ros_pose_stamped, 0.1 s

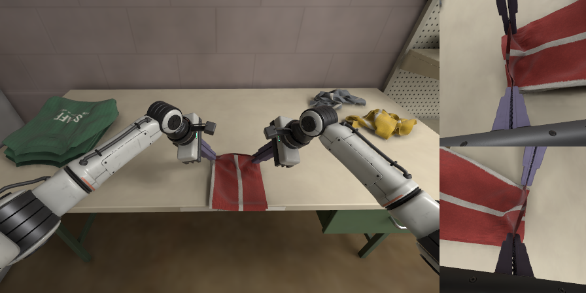R 656 -118 862, 41 38 -83, 89 1 45, 3. L 669 28 864, 42 -37 -83, -89 -1 -45, 2. Base. Head 0 40. Camera 155 0 1334, 77 0 -64, 0 -100 0
right_pose: {position: {x: 0.6562, y: -0.1178, z: 0.8623}, orientation: {x: 0.639, y: 0.711, z: 0.292, w: 0.027}}
right_gripper: {position: 0.0028}
left_pose: {position: {x: 0.6693, y: 0.0282, z: 0.8641}, orientation: {x: -0.650, y: 0.702, z: -0.290, w: 0.031}}
left_gripper: {position: 0.0022}
base: {forward: 0.0000, left: 0.0000, turn_left: 0.000}
head: {pan: 0.000, tilt: 0.698}

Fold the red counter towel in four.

right_pose: {position: {x: 0.6602, y: -0.1188, z: 0.8574}, orientation: {x: 0.640, y: 0.711, z: 0.289, w: 0.024}}
right_gripper: {position: 0.0043}
left_pose: {position: {x: 0.6724, y: 0.0282, z: 0.8592}, orientation: {x: -0.652, y: 0.702, z: -0.287, w: 0.028}}
left_gripper: {position: 0.0039}
head: {pan: 0.000, tilt: 0.697}
